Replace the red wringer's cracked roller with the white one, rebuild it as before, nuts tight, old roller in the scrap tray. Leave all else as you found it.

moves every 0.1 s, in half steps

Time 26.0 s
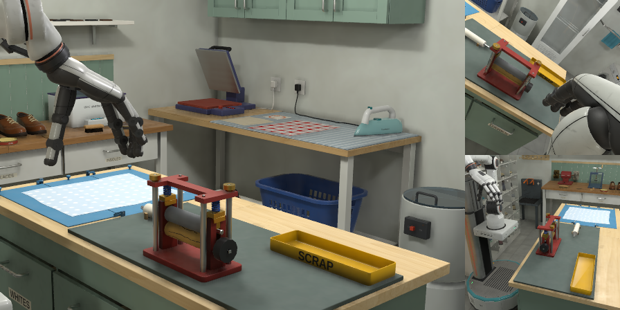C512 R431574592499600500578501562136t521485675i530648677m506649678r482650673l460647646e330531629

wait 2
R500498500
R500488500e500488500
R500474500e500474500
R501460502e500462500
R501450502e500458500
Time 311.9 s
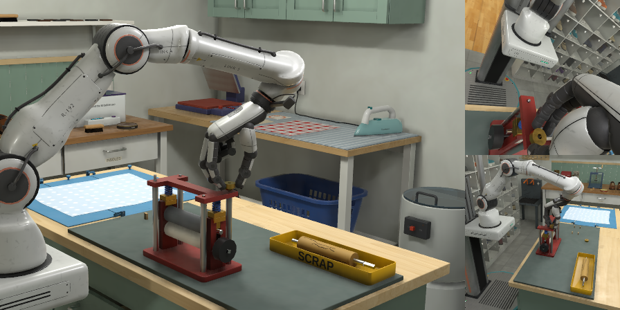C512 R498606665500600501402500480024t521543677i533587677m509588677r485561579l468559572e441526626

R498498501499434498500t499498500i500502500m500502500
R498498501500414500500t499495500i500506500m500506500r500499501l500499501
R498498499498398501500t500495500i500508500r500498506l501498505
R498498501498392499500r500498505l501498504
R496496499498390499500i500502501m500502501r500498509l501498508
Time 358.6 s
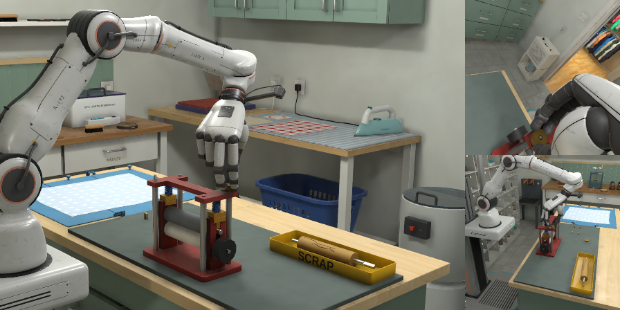C512 R499606665501600500470500405018t514547675i535583678m509589678r486558582l469558574e428519633

R494498500501534502500
R494498500500536500500t518537485r499502498
R490500501500536500500t512535486m498476489r499502499
R490500501501536502500
R490502503501536502500
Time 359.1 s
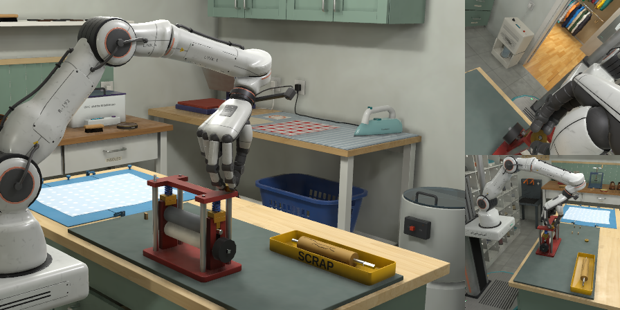C512 R499605665501600500443500418015t520549675i534581677m509590679r486560579l469559572e433523633

R492504502501536502500
R496510501501534502500t502523490i497489496m500483492r500501500
R496510501501534504500
R495510504501534504500t504525489
R495510504501536502500
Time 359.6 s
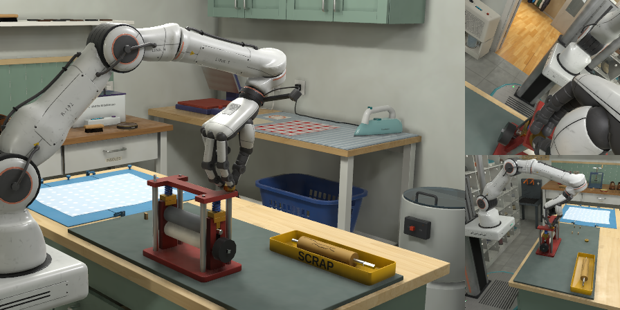C512 R499605664501600499421500439004t518557673i533577676m509588678r486561580l469559572e438526632

R493510504502534501500t506523490
R493510506502534501500t507522491
R493508506502534501500t508521492i498493497m498482493
R494508508502534501500t509519492i498494497m498483493
R494508508502534501500t510518493
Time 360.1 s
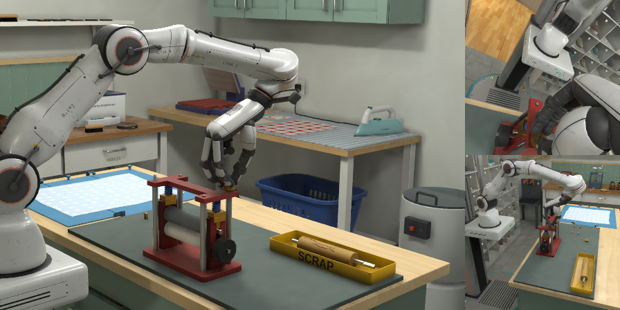C512 R499605664501600499406501466003t513558672i533574675m509589678r486561580l469559572e441526629

R494508510502534501500i498496498
R495508512502536501500t512519493i498496498
R495506512502534501500t512520493i498496498m499480493
R496506514502522501500t513520492i498496498
hold
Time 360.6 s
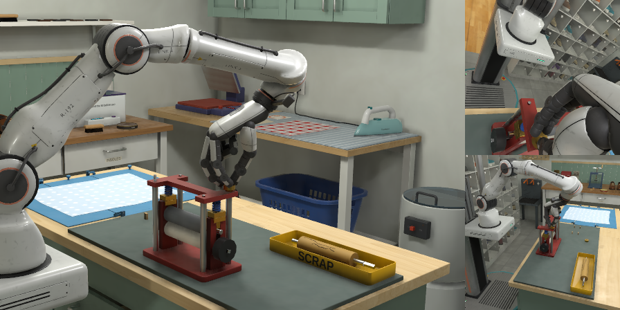C512 R499605663500600499400500492001t511559672i532571674m510590678r486561580l469559572e442526625

hold
R499500502500500500500t513519493i499498499m498480493
hold
Rt513522492i499495499m497478492
hold
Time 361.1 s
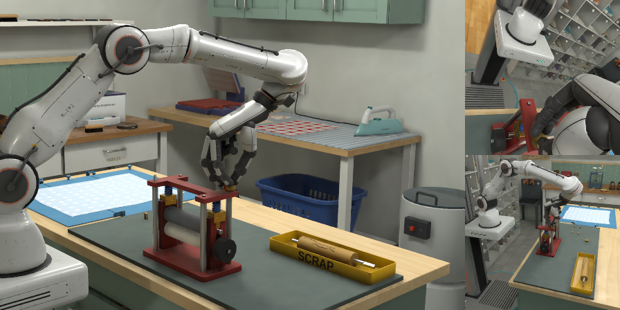C512 R499605663499600499400499491000t512558672i532571674m510589678r486561580l469559572e442526625

R498498501500500500500
R500500500t512517494i499498499m499481493l500500501
Rt511513496i500502500m500484495r500500501
Rt510508498i500504501m500487496r500500502l501499502
R498498499500500500500t509503500i500506502m499489497r500499503l501499503
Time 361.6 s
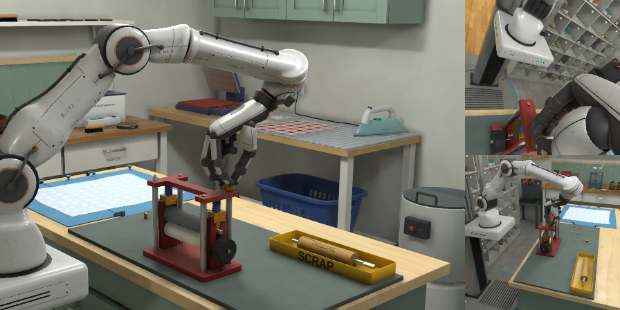C512 R499604663499600499400499491000t515557673i532570674m509588678r486561581l469559573e442526625

Rt507499501i501507503m499491498r500499504l501498504
Rt505497501i501508503m500493498r500498504l501499504
Rt503499501r500499504l501499503
Rt502501500i500501500m500494498
Rt501502500m499494498
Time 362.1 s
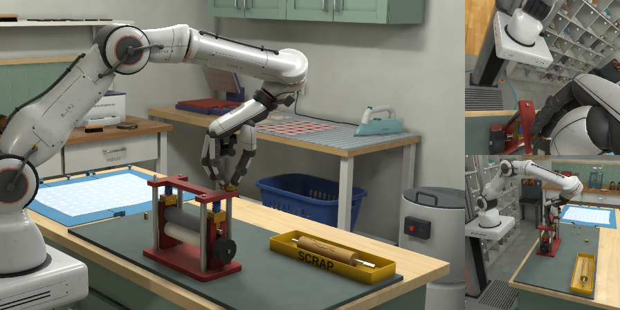C512 R498604663498600499400498491006t521554675i533577677m509585678r486559587l470557579e442526625

Rt501503499i500499500m499493498
Rt501501499i500502500m499495498r500499501l500500501
Rt501492501i501510501m500503499r500500503l500500502
Rt501483502i501518502m500511500r500500503l500500502
Rt500482502i501517501m500512500r500500503l500500502
R499500498m500511500r500500503l500500502
Ri500504500m500504500l500500502
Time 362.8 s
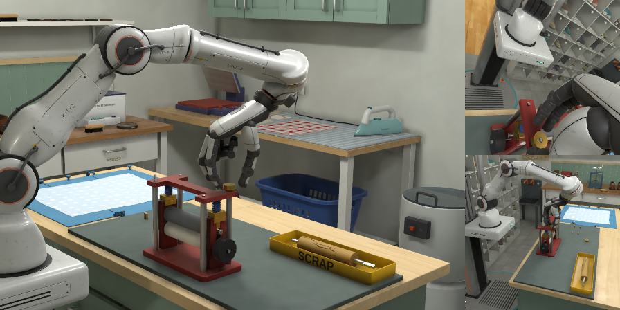C512 R499604663499600499400498491039t521537677i534597678m509597678r486558591l469557582e442526625

Rt500498500r500499502l501500502
hold
R497500503501494498500r500499501l501499501
R497502511501484498500l500499501
R497498513501466498500l500499501
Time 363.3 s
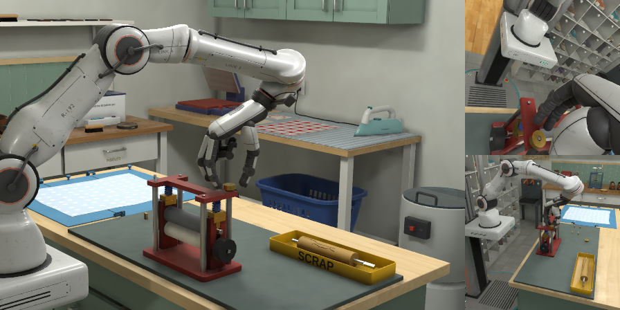C512 R499605665500600500402500482042t521535677i534598678m509599678r486557594l470556584e441526626

R500488506499446498500
R498486501500436500500
R498490499500434500500
R498496499498440501500
R498496499498452499500
